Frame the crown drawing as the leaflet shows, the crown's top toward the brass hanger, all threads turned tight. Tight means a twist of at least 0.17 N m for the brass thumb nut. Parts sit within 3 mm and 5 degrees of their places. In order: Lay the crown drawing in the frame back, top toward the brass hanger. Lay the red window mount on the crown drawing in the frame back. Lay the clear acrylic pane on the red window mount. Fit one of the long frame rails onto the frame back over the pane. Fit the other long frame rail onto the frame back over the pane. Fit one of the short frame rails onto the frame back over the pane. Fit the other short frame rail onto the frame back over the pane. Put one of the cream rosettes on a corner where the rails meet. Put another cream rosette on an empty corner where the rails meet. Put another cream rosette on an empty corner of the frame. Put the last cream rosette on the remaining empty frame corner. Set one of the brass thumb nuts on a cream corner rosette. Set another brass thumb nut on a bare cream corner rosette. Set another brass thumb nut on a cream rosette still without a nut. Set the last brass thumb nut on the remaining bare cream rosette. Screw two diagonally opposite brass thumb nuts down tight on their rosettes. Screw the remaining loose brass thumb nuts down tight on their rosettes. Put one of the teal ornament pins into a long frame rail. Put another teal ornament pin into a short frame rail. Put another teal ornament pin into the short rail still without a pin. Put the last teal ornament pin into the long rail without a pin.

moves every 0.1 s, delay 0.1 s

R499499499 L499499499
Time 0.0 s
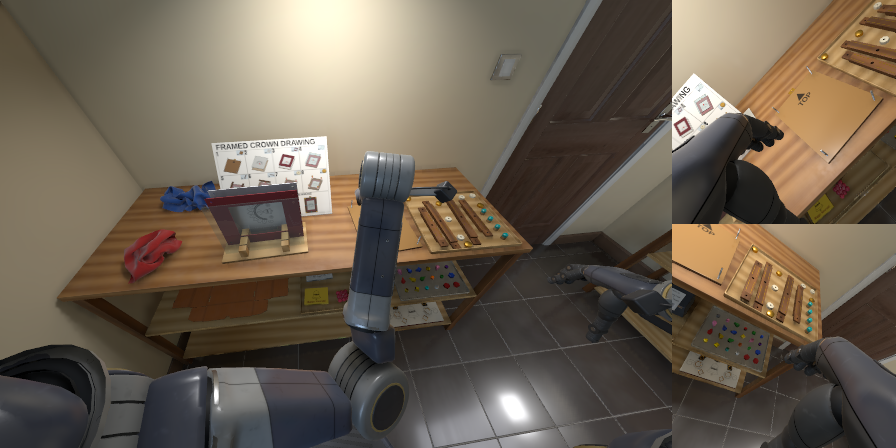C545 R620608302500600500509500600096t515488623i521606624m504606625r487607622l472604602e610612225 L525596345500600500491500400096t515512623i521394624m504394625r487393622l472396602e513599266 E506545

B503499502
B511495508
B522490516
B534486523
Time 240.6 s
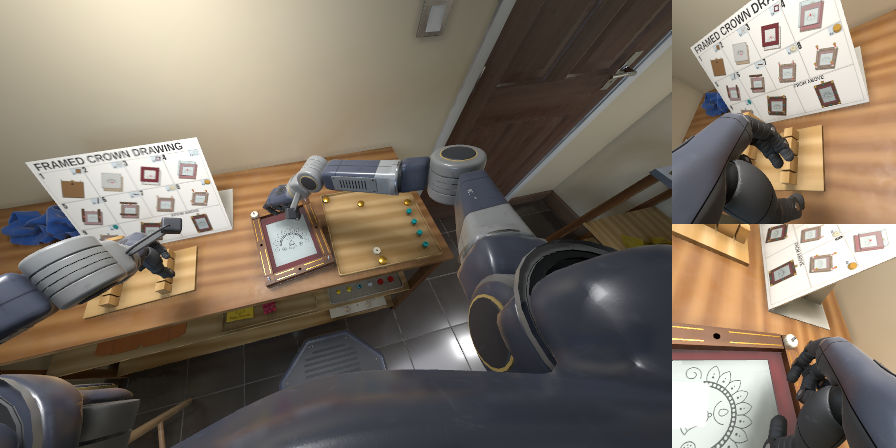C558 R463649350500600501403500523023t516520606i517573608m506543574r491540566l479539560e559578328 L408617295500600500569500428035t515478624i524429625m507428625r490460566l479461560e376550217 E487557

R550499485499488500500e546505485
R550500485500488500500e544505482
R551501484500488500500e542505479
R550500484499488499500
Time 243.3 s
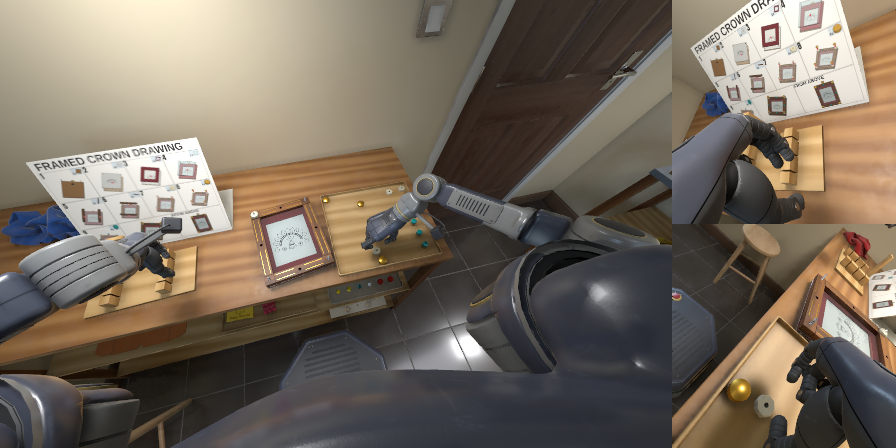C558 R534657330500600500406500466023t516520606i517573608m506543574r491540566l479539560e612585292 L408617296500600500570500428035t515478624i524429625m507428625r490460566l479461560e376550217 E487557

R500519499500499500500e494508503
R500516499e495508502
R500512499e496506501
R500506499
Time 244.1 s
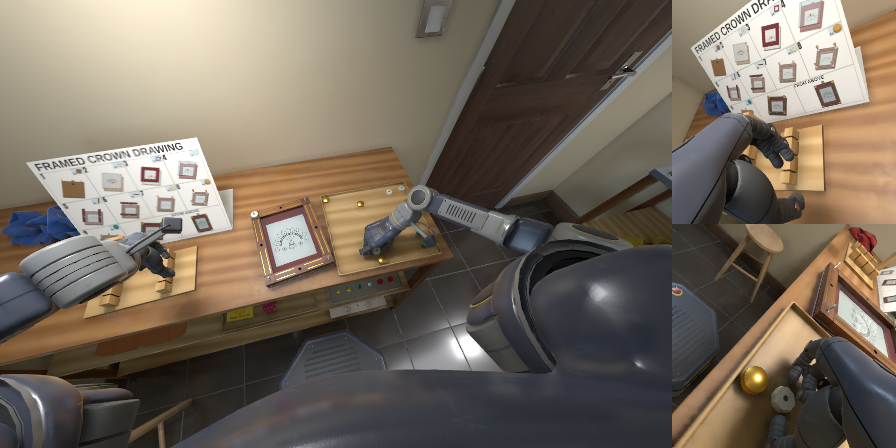C558 R534667330499600500406499465022t516520606i517573607m506543574r491540566l479539560e609589292 L408617296500600500570500428035t515478624i524429625m507428625r490460566l479461560e376550217 E487557

hold
Ri500496501
Rt500502501i500496501
Ri500496501
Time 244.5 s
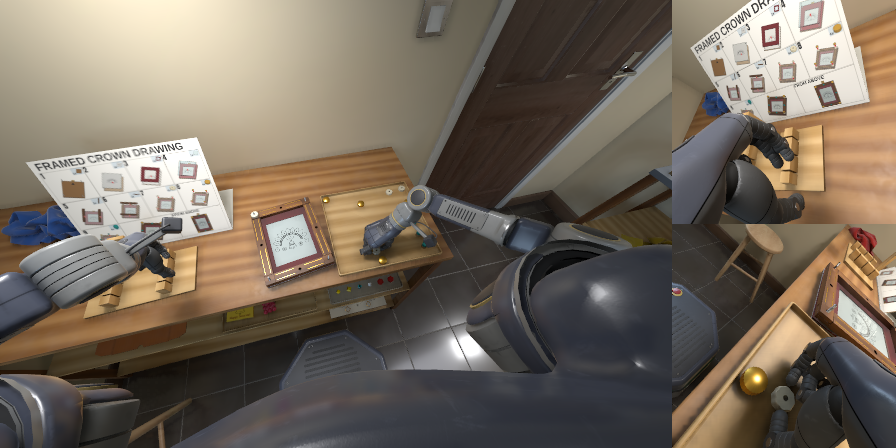C558 R534667330499600500406499465016t517525606i517568607m506543574r491540566l479539560e609589292 L408617296500600500570500428035t515478624i524429625m507428625r490460566l479461560e376550217 E487557

Rt500502500i500496500
Rt500503500i500495500
Rt501504500
Rt500501500i500499500l500500499
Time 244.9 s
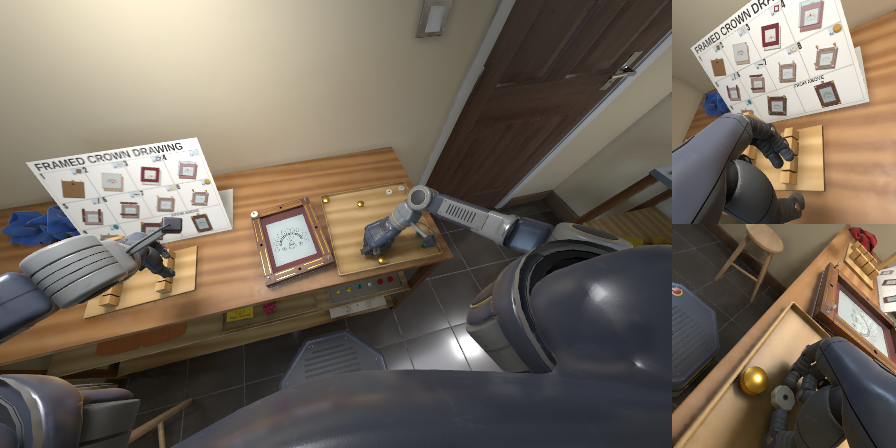C558 R534667330499600500406499465012t517527606i518564607m506543574r491540566l479539560e609589292 L408617296500600500570500428035t515478624i524429625m507428625r490460566l479461560e376550217 E487557

Rt500502499i500499499m500500497r500500497l500500497
hold
Rt500503499i500497499m500500497
R501501499m500500497r500500497l500500498
hold
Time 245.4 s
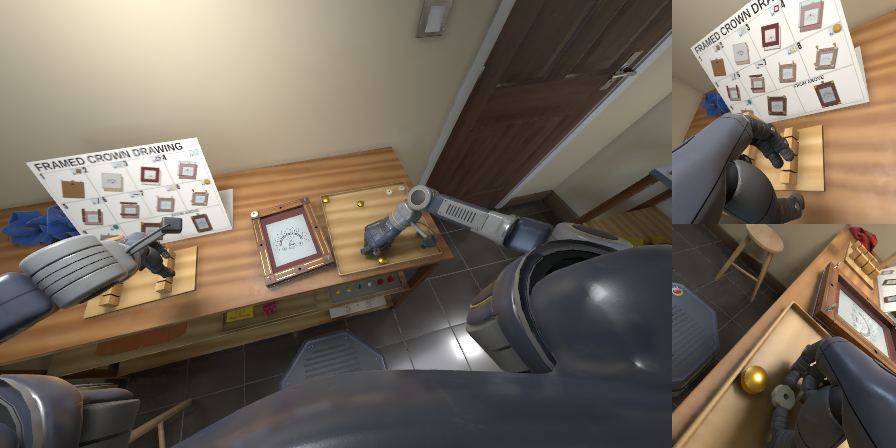C558 R534667330499600500406499465011t517528606i518565607m506543571r491540563l479539557e609589292 L408617296500600500570500428035t515478624i524429625m507428625r490460566l479461560e376550217 E487557

R501499499m500500497r499500497l500500498
R501491499
R498481498m500501498r500501498l500501498
R488474495
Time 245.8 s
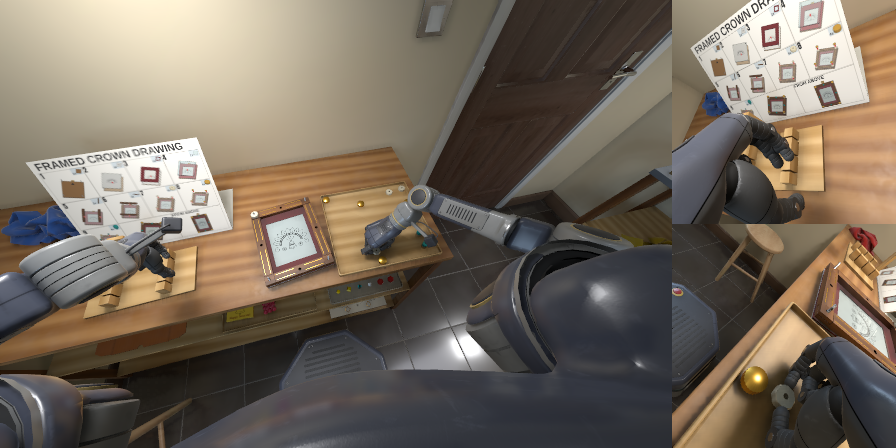C558 R534666330499600500406499465011t517529606i518565607m506544568r490540560l479539555e609589292 L408617296500600500570500428035t515478624i524429625m507428625r490460566l479461560e376550217 E487557

R476472492t501500500i500497500r500502499e499488512
R464474488r500501500e493489519
R456477485m500499501r499501501l500500501e487492523
R451483484t500501499e481496527
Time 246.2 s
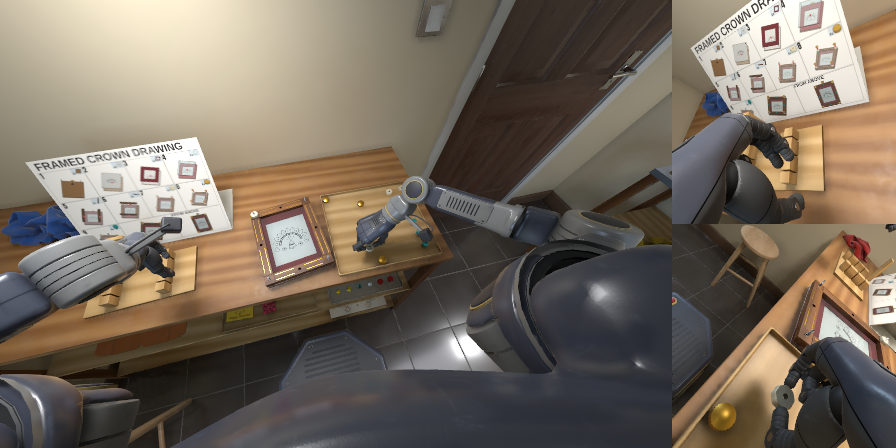C558 R525654327500600500406500465011t518528606i517565608m506544567r490541559l478540554e609584297 L408616296500600500570500428035t515478624i524429625m507428625r490460566l479461560e376550217 E487557

R449489483e475499530
R448494482e470502530
R448497482e465503529
R448499482e461504528
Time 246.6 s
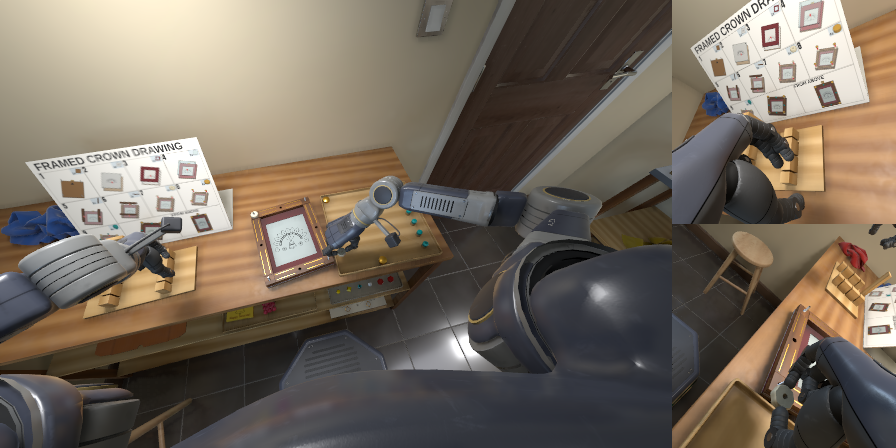C558 R506649321500600500406500465011t518528606i517565608m506543568r490542560l478540555e598583309 L408616296500600500570500428035t515478624i524429625m507428625r490460566l479461560e376550217 E487557

R448500483e457504526
R448500483e454504523
R449500482t499501500i501496498l501500500e452503519
R451500483e452503515
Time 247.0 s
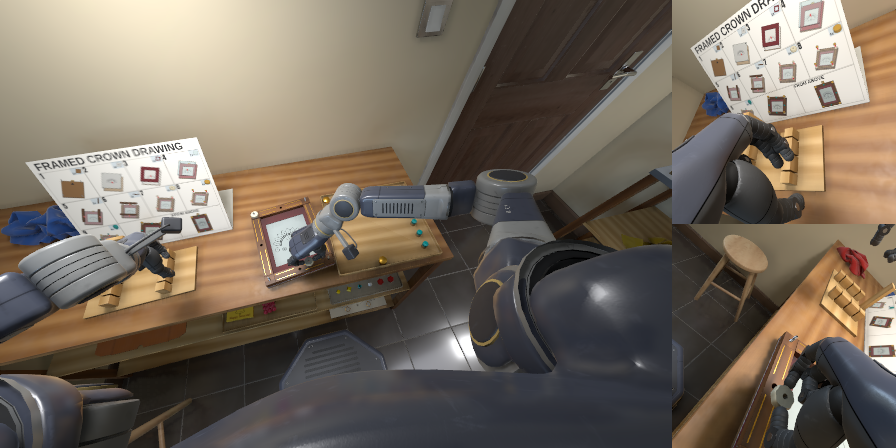C558 R483649313500600500406500465011t518528606i517565608m506543568r490542560l478540555e579584320 L408616295500600500570500428035t515478624i524429625m507428625r490460566l479461560e376550217 E487557

R455501485
R462501487m500501499r500500499l500500499
R471500489
R481500493
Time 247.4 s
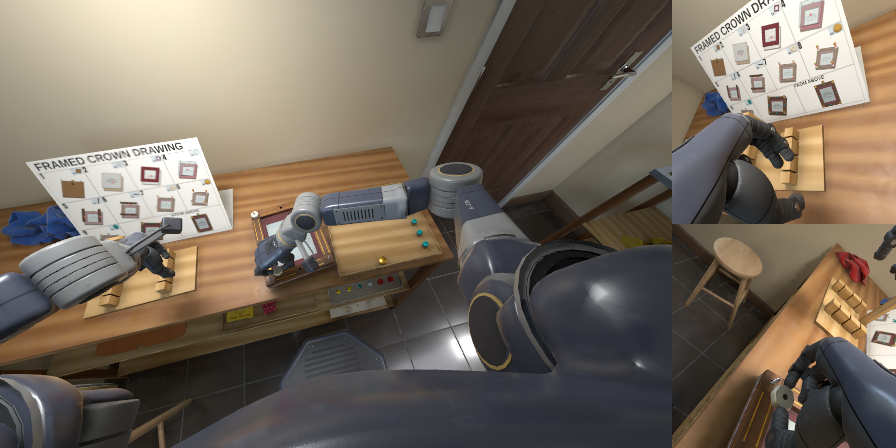C558 R462650306500600500406500465011t517528607i518564608m506543568r490542560l479540555e560586325 L408617295500600500570500428035t515478624i524429625m507428625r490460566l479461560e377550217 E487557

R489500495i500497499l501500500
R495499497m500499501r500500501
Rl501500501
hold
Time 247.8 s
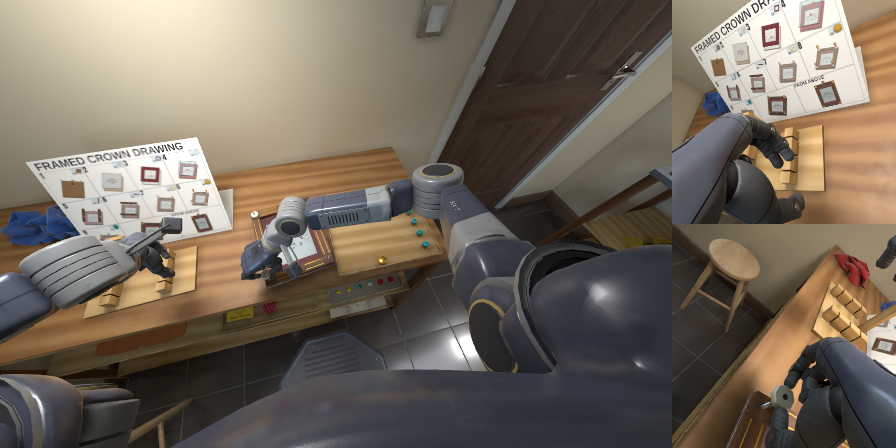C558 R454650303500600500406500465011t517528607i518564608m506544567r490542559l479540554e553586325 L408617295500600500570500428035t515478624i524429625m507428625r490460566l479461560e377550217 E487557

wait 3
R502500500
R503500500
hold
hold
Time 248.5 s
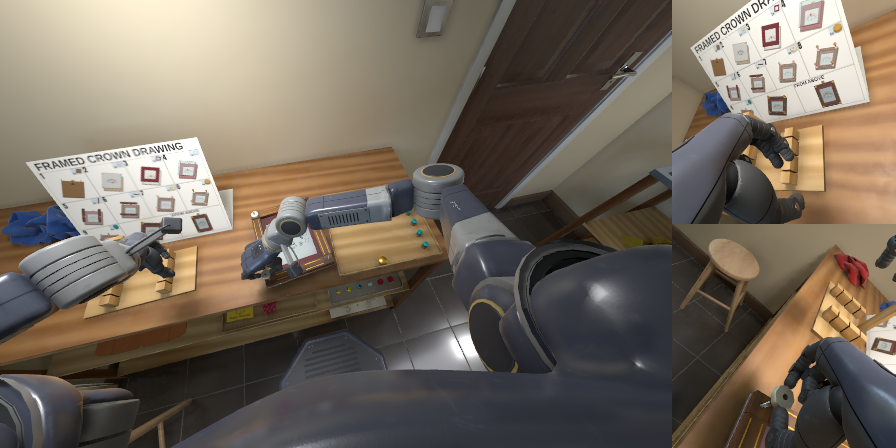C558 R454650303500600500406500465011t517528607i518564608m506543568r490542560l479540555e554587325 L408617295500600500570500428035t515478624i524429625m507428625r490460566l479461560e377550217 E487557

hold
R501506499500501499500e497499501
R501512499e497502499
R501512499e498505498
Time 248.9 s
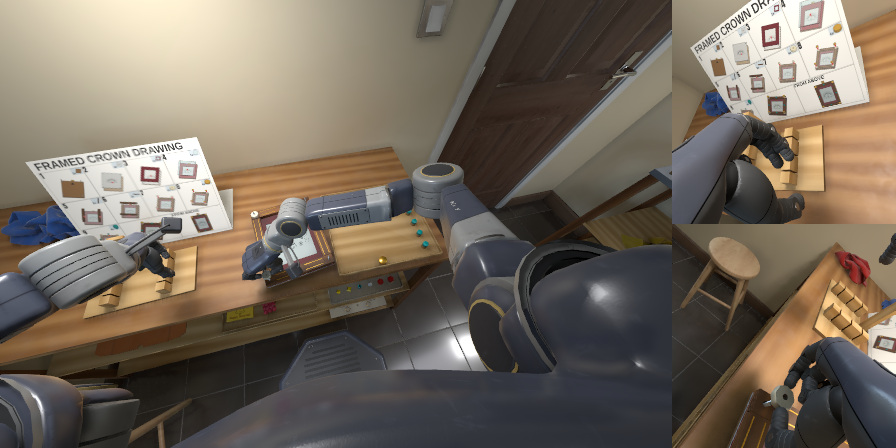C558 R454652303501600500406500466011t517528607i518564608m506543568r490542560l479540555e553586325 L408616295500600500570500428035t515478624i524429625m507428625r490460566l479461560e377550217 E487557

R501510499
R501509499
R501509500
R501509500
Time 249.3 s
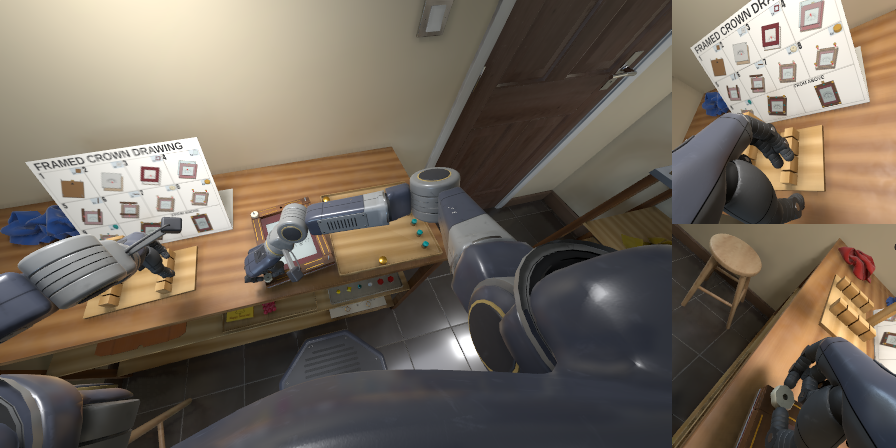C558 R454656303501600500406500466011t517528607i518564608m506543568r490542560l479540555e553588324 L408616295500600500570500428035t515478624i524429625m507428625r490460566l479461560e377550217 E487557

R501507500
R501504499
hold
hold
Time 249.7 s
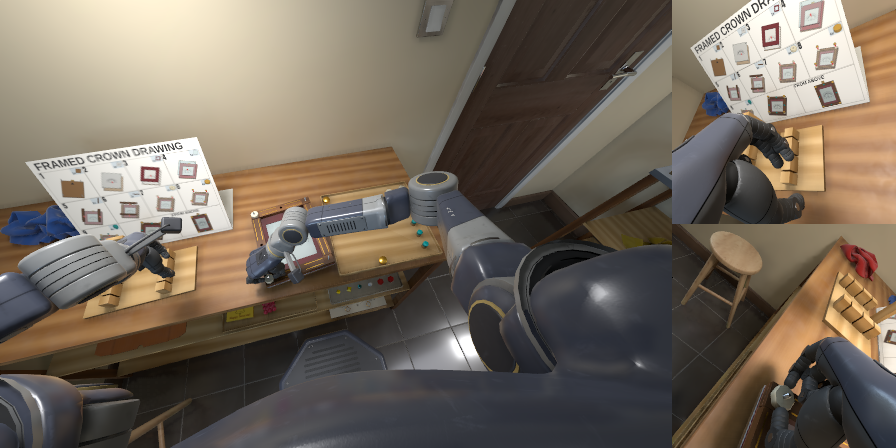C558 R454659303500600500406500466011t517528607i518564608m506543568r490542560l479540555e552590323 L408616295500600500570500428035t515478624i524429625m507428625r490460566l479461560e377550217 E487557

hold
Rt500500499i500498499
Rt499500500i500499500
Rt500498500i500502500
Rt500497500i500503500
Rt500495501i500504500
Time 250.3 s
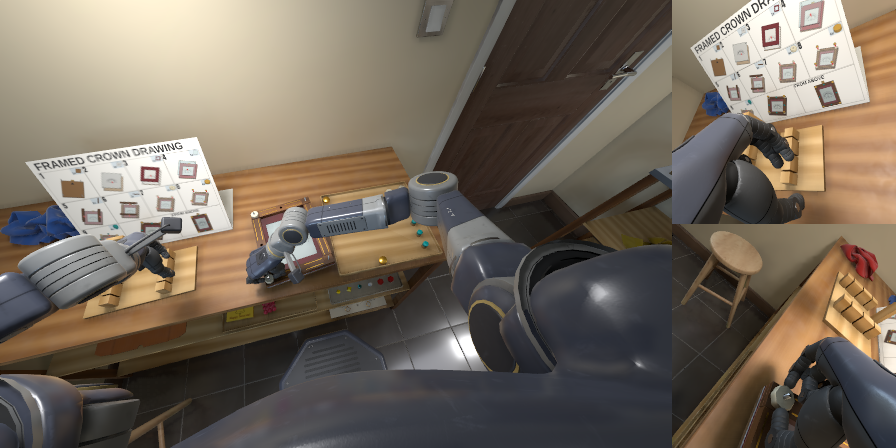C558 R454659303501600500406500466012t517527607i517565608m506543568r490542560l479540555e552590323 L408616295500600500570500428035t515478624i524429625m507428625r490460566l479461560e377550217 E487557

Rt499496500i499505500m500500502r500499501l500500501
Rt500498500m500500504r500500502l500499502
Rm500500505r500500502l500498503
R501497499m500500504r500500502
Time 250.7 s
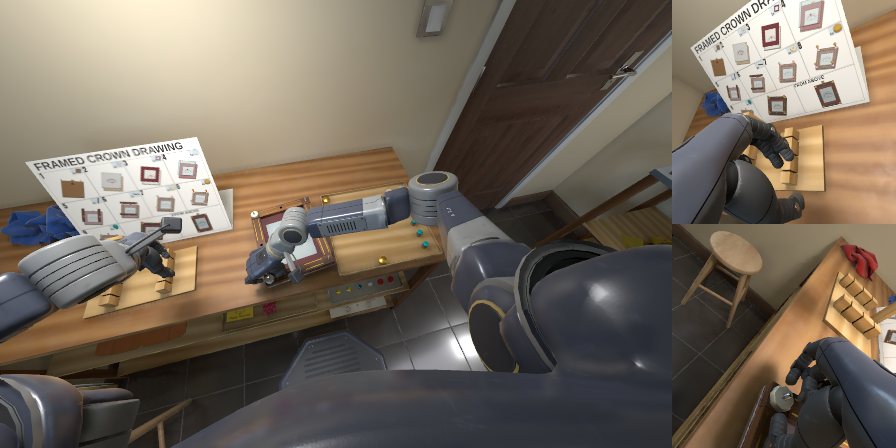C558 R454659303501600500406500466019t516523607i517570608m506543569r490541561l478540556e552590323 L408616295500600500570500428035t515478624i524429625m507428625r490460566l479461560e377550217 E487557

R501492499r500500502l500500502
R501488500r500500502l501500502
R501485499m500500501r500500502
R503486501501502500500t500498500i500502500
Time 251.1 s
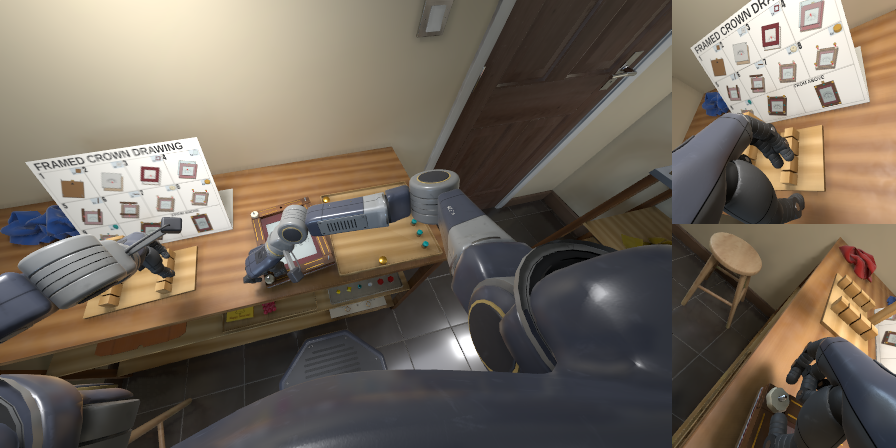C558 R454656303501600500406500466020t517523607i517571608m506543573r490541564l478539558e553589324 L408616295500600500570500428035t515478624i524429625m507428625r490460566l479461560e377550217 E487557

R508492505501505500500r500499501e509494502
R513496510500510501500r500499501e516495501
R519496515500514501500
R523495518500517500500
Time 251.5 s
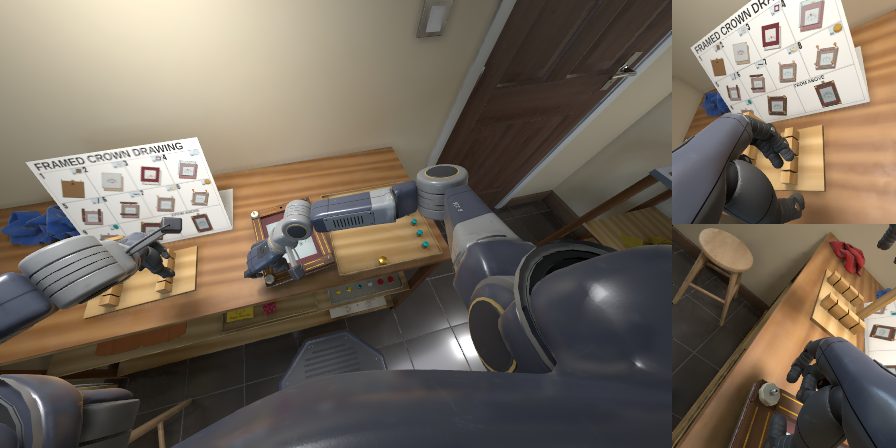C558 R457653305500600500403500474022t517521607i517573608m506543574r490541565l479539559e557587325 L408617295500600500570500428035t515478624i524429625m507428625r490460566l479461560e377550217 E487557

R524495519500518500500
R524495519500518500500
R524496520500518500500
R525496520500519500500e525501491
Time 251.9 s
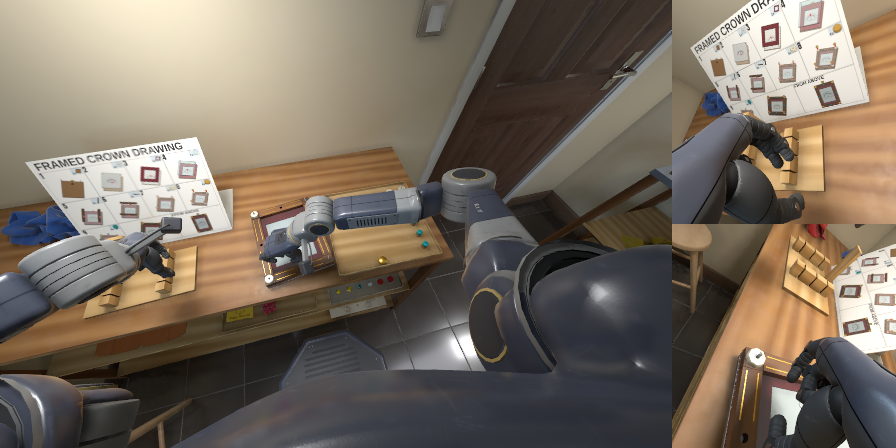C558 R466651314500600500400500500022t517521607i517573608m506543574r490540566l479539559e569587323 L408616295500600500569500428035t515478624i524429625m507428625r490460566l479461560e376550217 E487557

R525497520500519500500e522502490
R524497520500518500500e521506488
R524497519500518500500
R524497520500518499500
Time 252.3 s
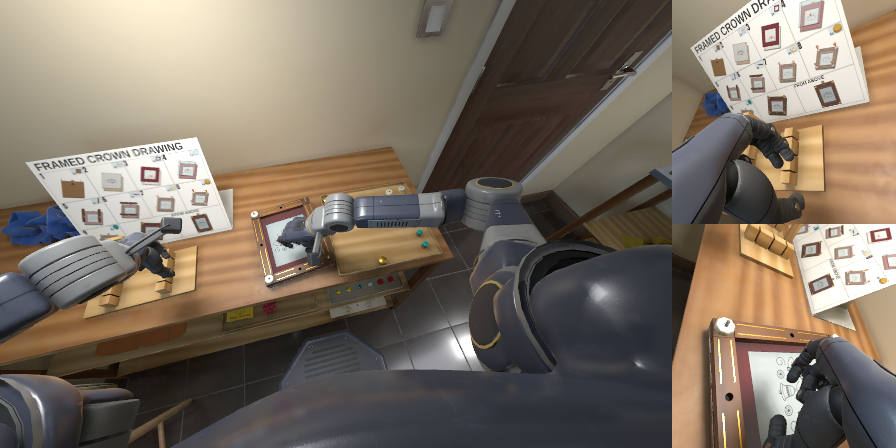C558 R477649323500600500404500528022t517521607i517573608m506543574r490540566l479539559e580589318 L408617295500600500570500428035t515478624i524429625m507428625r490460566l479461560e376550217 E487557

R524498519500519499500
R524499519500519500500
R524500520500518500500
R524500520501518500500
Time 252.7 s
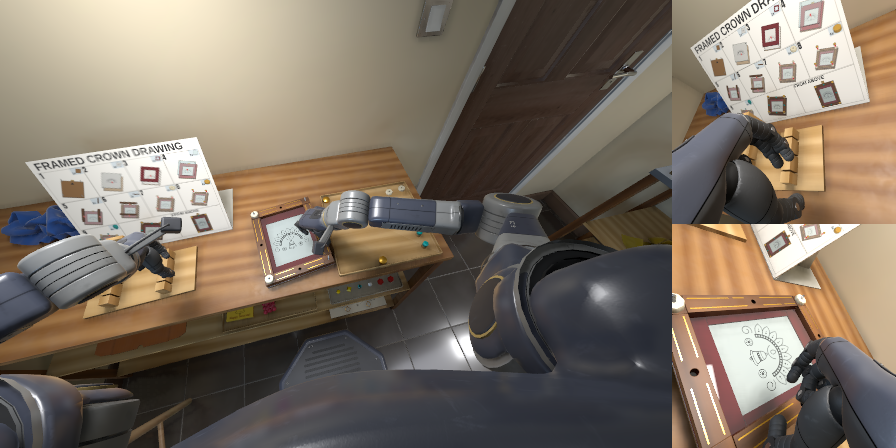C558 R485649331500600500414500551022t517521607i517573608m506543574r490540566l479539559e588593311 L408616295500600500570500428035t515478624i524429625m507428625r490460566l479461560e376550217 E487557

R524499520501518500500e509505488
R524499520500518500500e508504490
R524500520500519500500e506506491
R524500519500519500500
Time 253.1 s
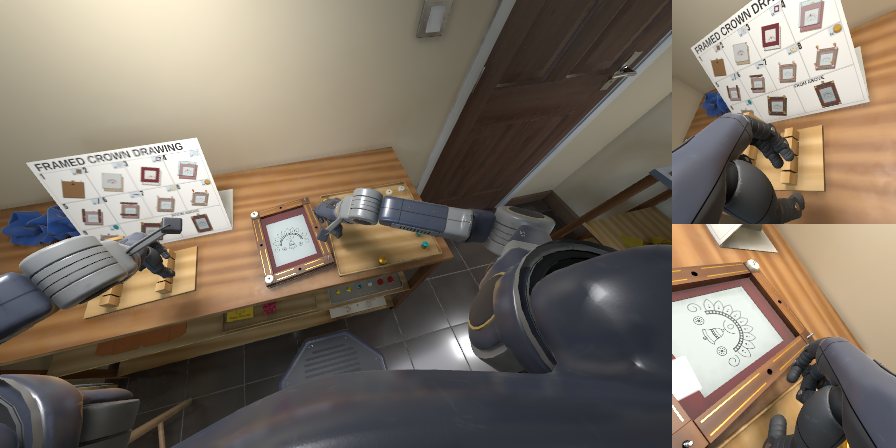C558 R497649342500600500434500575022t517521607i517573608m506543574r490540566l479539559e592596306 L408617296500600500570500428035t515478624i524429625m507428625r490460566l479461560e376550217 E487557

R524499520500518499500
R524499520500518499500
R524500520501519500500
R524500520501519500500
